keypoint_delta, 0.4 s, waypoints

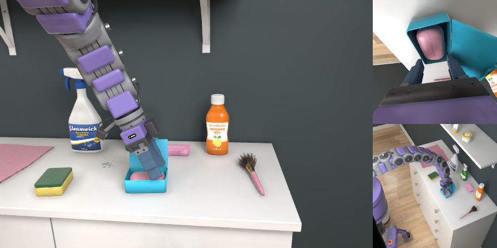R -79 329 698, 41 91 -2, 4 1 100, 59. Camera 383, -1 30 95, 100 2 0

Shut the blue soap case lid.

R506477496477514516475504516
